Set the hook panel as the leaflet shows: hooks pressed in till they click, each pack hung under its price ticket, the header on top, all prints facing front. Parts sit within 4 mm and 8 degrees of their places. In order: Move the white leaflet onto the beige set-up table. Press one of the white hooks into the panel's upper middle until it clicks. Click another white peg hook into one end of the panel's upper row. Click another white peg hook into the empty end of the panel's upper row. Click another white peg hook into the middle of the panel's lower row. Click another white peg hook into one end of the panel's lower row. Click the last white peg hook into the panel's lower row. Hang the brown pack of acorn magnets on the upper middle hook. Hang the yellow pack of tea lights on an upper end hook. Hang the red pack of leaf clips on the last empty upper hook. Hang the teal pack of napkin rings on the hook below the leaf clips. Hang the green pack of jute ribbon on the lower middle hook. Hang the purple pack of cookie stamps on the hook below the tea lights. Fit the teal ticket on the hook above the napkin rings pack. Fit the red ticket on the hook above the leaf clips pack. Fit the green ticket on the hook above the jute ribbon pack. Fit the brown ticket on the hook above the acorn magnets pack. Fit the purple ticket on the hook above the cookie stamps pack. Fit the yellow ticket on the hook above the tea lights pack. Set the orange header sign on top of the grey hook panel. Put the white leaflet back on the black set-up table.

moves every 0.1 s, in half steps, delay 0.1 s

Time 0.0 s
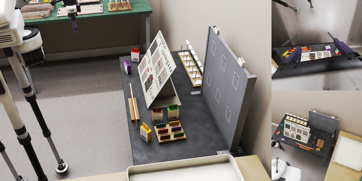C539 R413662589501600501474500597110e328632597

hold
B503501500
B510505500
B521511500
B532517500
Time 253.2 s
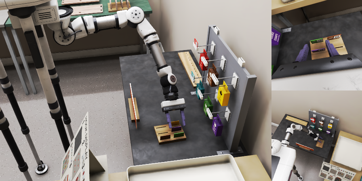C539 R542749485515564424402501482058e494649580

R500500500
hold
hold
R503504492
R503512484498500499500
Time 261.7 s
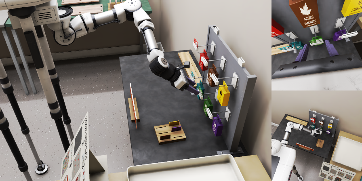C539 R563708508577564504506500400058e491639586

R472530482500534500500e490504528
R469534479500538500500e490506530
R467534478500540500500e489510532
R465534478500540500500e489512532
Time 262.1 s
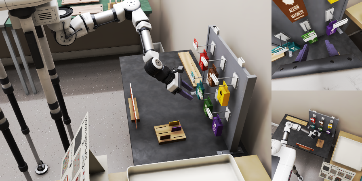C539 R557714504576564485481500402058e489641592

R465536480500540500500e489514532
R465534480500540500500
R465532480499538502500
R463534479499538502500
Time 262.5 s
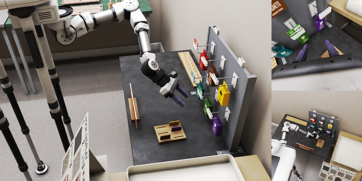C539 R550721499569564465455501411058e487643597

R463534479500540500500
R463534479500540500500
R462534481500540500500
R464534482498540499500
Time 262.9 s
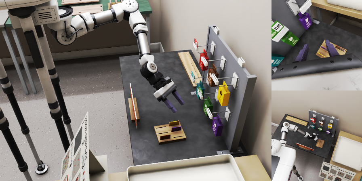C539 R542728495557564448432501427058e486645600

R463536484498540499500
R462534481499538502500
R460534480499538502500
R462534481500540500500
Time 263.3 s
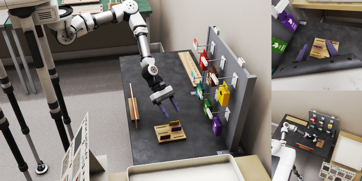C539 R535735491541563434415501448058e486647600

R461534485500540500500
R463532485500538500500
R463532484500534500500
R473536474500528500500
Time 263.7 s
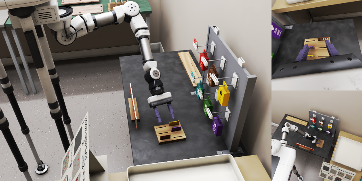C539 R527742488522563426404501472058e488648597

R485538470502520501500
R494532468500512500500
R500524475
R503512486
